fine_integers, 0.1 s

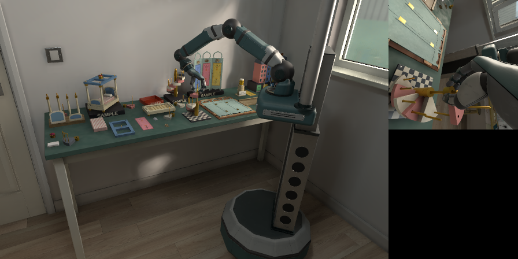R 526 -86 962, -9 37 -92, -96 -28 -2, 16, tips 15 31 124, 22 60 125, 4 64 125. Base. Camera 67 1392 1479, 27 -85 -45, -95 -32 3
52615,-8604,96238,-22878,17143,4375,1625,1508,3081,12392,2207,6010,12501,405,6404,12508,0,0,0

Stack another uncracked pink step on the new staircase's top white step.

52666,-8670,95336,-22874,16962,4435,155,1763,5208,11674,2023,4771,11994,456,5529,12142,-9,0,-1
